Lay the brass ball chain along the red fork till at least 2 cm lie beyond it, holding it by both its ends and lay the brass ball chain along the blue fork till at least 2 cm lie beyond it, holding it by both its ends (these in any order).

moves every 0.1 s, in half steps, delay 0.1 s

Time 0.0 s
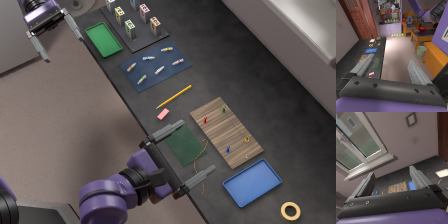C559 R511701350575521563556532423094e438744260 L427737441553530421415528455094e319694484

hold
R500504500 L500504500
R500516500e500516500 L500514500e500516500
R500532500e500532500 L500532500e500532500
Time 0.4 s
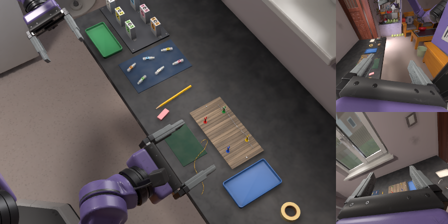C559 R511701350575521563556532423094e438744260 L427737441553531421415528455094e319694484

R500548500e500548500 L500548500e500548500
R500562500e496558499 L500562500e502556501
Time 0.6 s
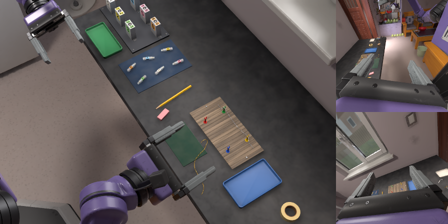C559 R511704350575521563556532423094e438748260 L427740441553531421415528455094e319698484

R500566500e494562498 L500568500e501560502
R500562500e496560499 L500564500e501558502
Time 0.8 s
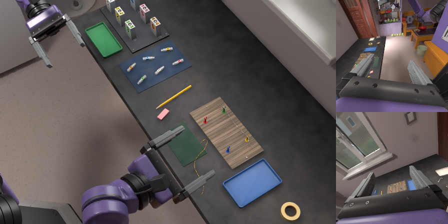C559 R511709350575521563556532423094e437753260 L427746441553531421415528455094e319703484

R500556500e498556499 L500556500e500554500
R500554500e500554500 L500554500e500554500
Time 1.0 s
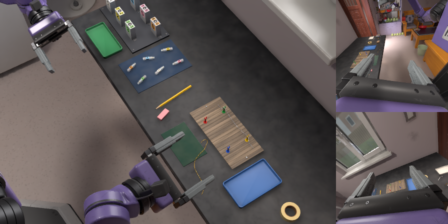C559 R511715350575521563556532423094e437758260 L427751441553530421415528455094e319708484

R500552500e502554501 L500552500e498554499
R500554500e500554500 L500554500e500556500
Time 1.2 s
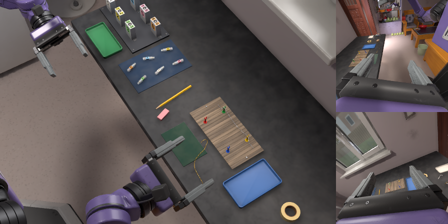C559 R511719350575521563556532423094e437763260 L427755441553531421415528455094e319712484

R500552500e502554501 L500552500e498554499
R500552500e502554501 L500552500e498554499
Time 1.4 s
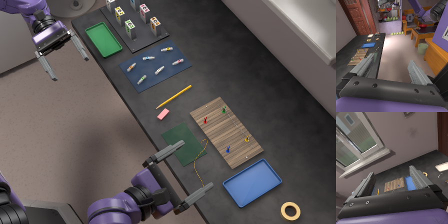C559 R511724350575521563556532423094e437767260 L427760441553531421415528455094e319717484

R498544499e506550502 L500544500e497550497
R500530500e506536502 L500530500e497538497
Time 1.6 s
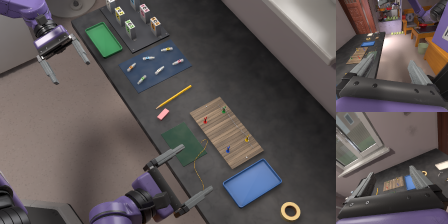C559 R511728350575521563556532423094e437772260 L427764441553531421415528454094e319721484

hold
hold
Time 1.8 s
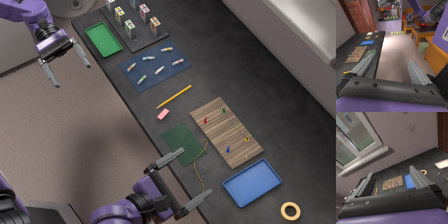C559 R511730350575521563556532423094e438774261 L427767441553531421415528455094e319723484

hold
hold
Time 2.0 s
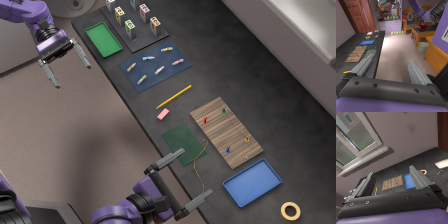C559 R511730350575521563556532423094e438774261 L427767441553531421415528455094e319724484

R500514506498498501493 L516506495499492502493
R502526513493496502487 L537510488498484506487
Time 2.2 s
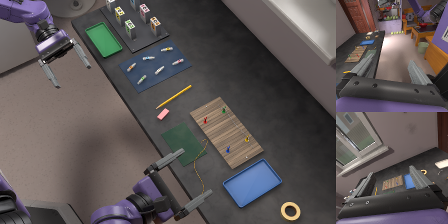C559 R511731350574521563556532423087e438774260 L428767441553531421416528454087e319724484

R506546523489492503500 L567516479497474510500
R510560528484490504493 L590520473496466511493
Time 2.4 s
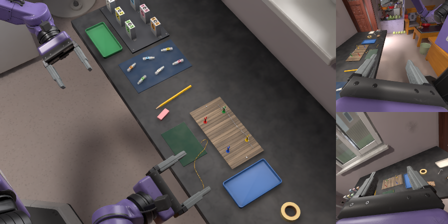C559 R511734352573524564557530424081e438774260 L432768440557531424418525448081e322722484

R511572531482488505500 L604526469496458513500
R511576533480486504493 L608526468498456514493
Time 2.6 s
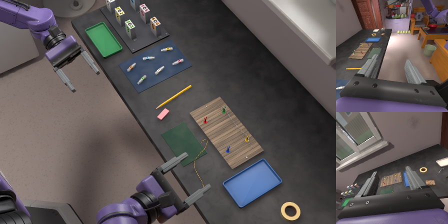C559 R512740355571528565559527424074e438773260 L441770437564533430423522440074e328721484

R509576532479486506500 L608528468497454516500
R509576532480486504494 L607528470495454515494
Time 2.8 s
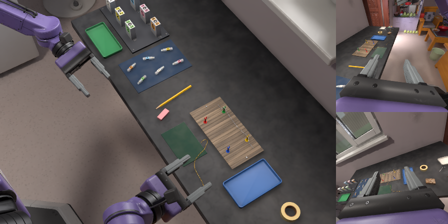C559 R513746357568533566562523425067e438772260 L450772434571535439431518430067e335720483

R510576530480488504500 L606530470495454515500
R510578530480488504493 L606532470496454513493
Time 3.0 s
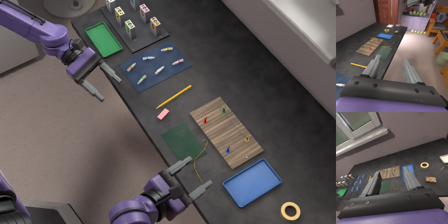C559 R514752360565537566565519426061e439771261 L459775432576538447439514422061e343721482

R508578528479488506500 L606532470498454514500
R507578525479488506493 L604532469496454513493
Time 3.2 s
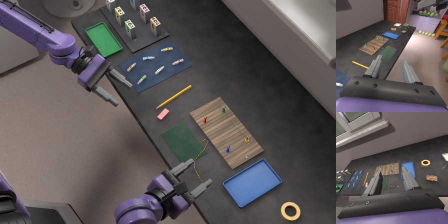C559 R515759363562542566567516427054e440770261 L468777429581540457449511415054e351723481

R507578525482486505500 L604532469496454513500
R507578525480486504494 L602534469496454513494e607526451
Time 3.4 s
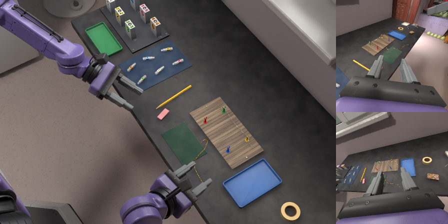C559 R515765365559547566569513429047e442769261 L476780427584543467460508409047e359726479

R506578523480486504500 L601534470495454515500e610520435
R506578521480488504493 L602536469496454513493e609512418
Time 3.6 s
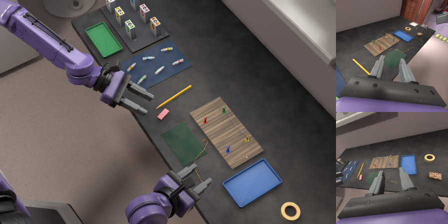C559 R516772367555551565572510431041e443767262 L485783424585547477472505404041e369728474

R505580518482488505500 L599538470496454513500e606516407
R505580518482488505500 L599540470496454513500e601520395
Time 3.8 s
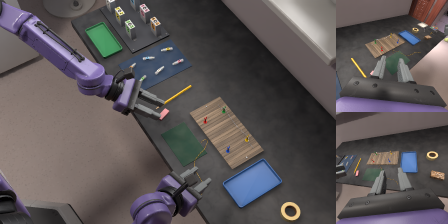C559 R517779368552556564574507433034e445765263 L493786422586550488484503401034e378729466

R503580518479488506500 L597542471496454513500
R504578516480488504500 L593544470496456513500
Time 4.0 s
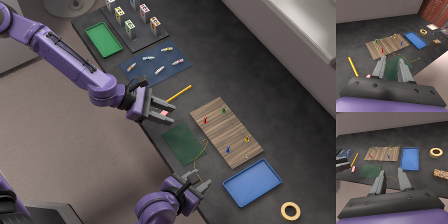C559 R517785370549560563577505436034e447764264 L502790420584554498497501400034e386731458

R502570513482488505500 L580542472498460512500
R501558509486490504500 L563536478498466512500
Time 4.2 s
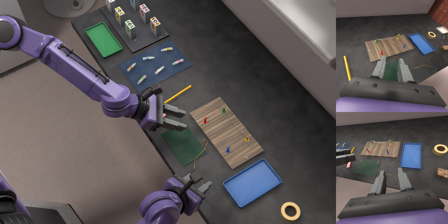C559 R517792371546564561579502438034e449762265 L509793417582557507509501400034e393735448

R500540506491492503500 L545528484498476508500
R499528504493496502500 L528518490499484504500
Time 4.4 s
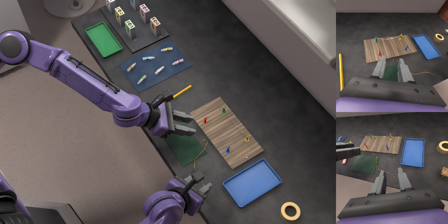C559 R517796372544567560580501440034e451761266 L514796416579560514517500401034e396739441

R499514502496498501500 L514510494
R499506502 L507504498500496500500
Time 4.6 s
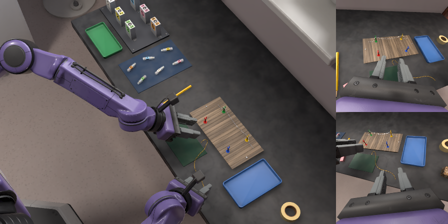C559 R517798372543568559581500441034e451760267 L515797415578560516520500402034e398741438

hold
hold
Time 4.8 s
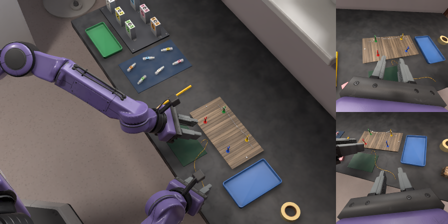C559 R517798372543568559581500441034e451760267 L516798415578560516520500402034e398741437

hold
R503510503500500500495 L513510498500500500479
R506520506500502500490 L528520498501502498500
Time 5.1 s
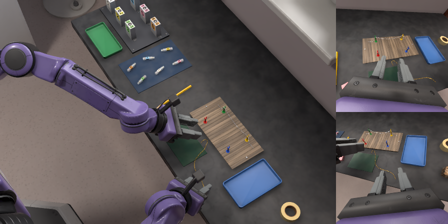C559 R517798372543568559581500441034e452760267 L516798415578560516520500402034e398742437

R510532507 L537538495499504496500
R510538507 L535550496e515572471
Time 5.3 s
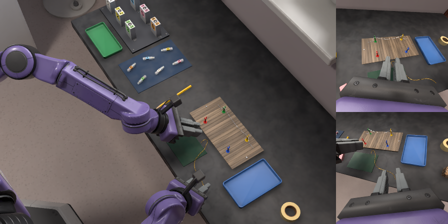C559 R518800373543568559580500441024e453759268 L518799415579560516520500402013e399746434

R508540507501502498500 L523550499501504496500e507568485
R505542504 L510540501
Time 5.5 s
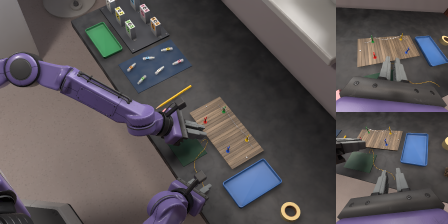C559 R519803373544568559580500440024e453759268 L521804414579559515519500402013e400752432

R503540503 L504532501501502498500
R501534502 L502526501
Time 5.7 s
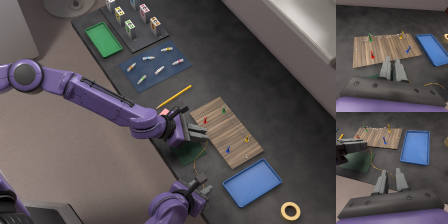C559 R520807374544568559580500440024e454758269 L522807415580558515518500402013e401755432

R501526502 L500522500e498522501
R500518500500502500500 L500518500e498520501
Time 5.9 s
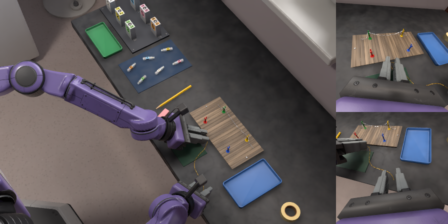C559 R520809374544568559580500440024e455758269 L522809415580558514518500402013e401757431

hold
R500504500 L500506500
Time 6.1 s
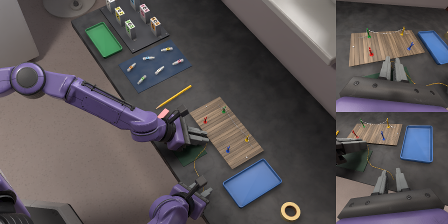C559 R520811374545568558580500439024e455758270 L522810415580558514517500402013e401758432

hold
hold
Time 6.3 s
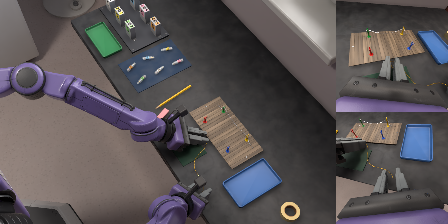C559 R520811374545568558579500439024e455758270 L522810415580558514517500402013e400759432

hold
R500502500500500500476 L500506500500500500487
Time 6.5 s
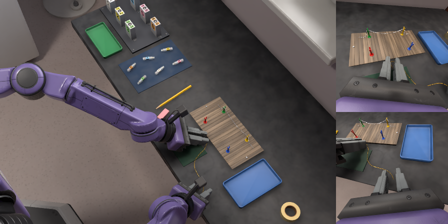C559 R520811374545568558579500439024e455758270 L522810415580558514517500402013e401759432

hold
hold
